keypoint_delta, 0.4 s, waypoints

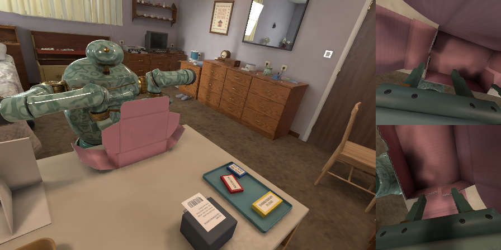R -269 469 687, 14 99 7, 64 -4 -77, 59. L -113 430 833, -1 100 -6, -71 -5 -70, 62. Base. Camera 550, 6 45 89, 99 -13 0

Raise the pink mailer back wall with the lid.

R502506499495500503501501496 L578474573525494494471499456
